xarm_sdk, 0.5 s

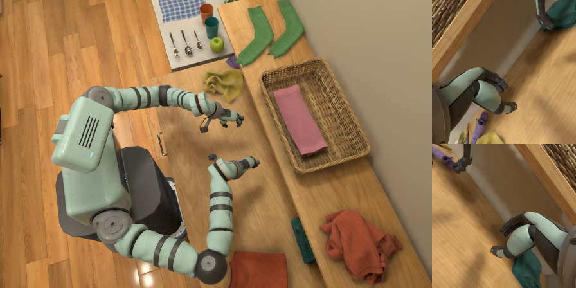R 534 -117 1012, 10 3 -99, 97 21 10, 34, tips 13 16 104, 18 63 105, 4 63 105. L 534 71 1012, 10 -2 -99, -97 20 -10, 34, tips 13 -16 105, 18 -63 105, 4 -63 105. Base. Camera 358 -438 2130, 8 37 -93, 96 -28 -4
right.set_servo_cartesian([533.7, -116.8, 1011.7, 174.1, -0.2, 102.0])
right.set_gripper_position(356)
right.move_thumb(12.9, 16.4, 104.2)
right.move_index(17.9, 62.6, 105.2)
right.move_middle(3.7, 62.9, 105.2)
left.set_servo_cartesian([534.0, 70.9, 1012.4, -174.2, 0.3, -101.8])
left.set_gripper_position(359)
left.move_thumb(12.6, -16.2, 104.5)
left.move_index(17.6, -62.8, 105.1)
left.move_middle(3.6, -63.0, 104.8)
base.move(0.0, 0.0, 0.0)

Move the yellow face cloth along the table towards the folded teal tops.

right.set_servo_cartesian([533.0, -113.5, 1012.4, 174.1, 0.1, 102.0])
right.set_gripper_position(359)
right.move_thumb(12.8, 16.5, 104.2)
right.move_index(17.9, 63.2, 105.1)
right.move_middle(3.7, 63.8, 105.2)
left.set_servo_cartesian([533.3, 73.9, 1012.2, -174.1, 0.0, -101.8])
left.set_gripper_position(358)
left.move_thumb(12.5, -16.3, 104.5)
left.move_middle(3.7, -63.6, 104.8)
base.move(-15.5, 123.0, 0.2)
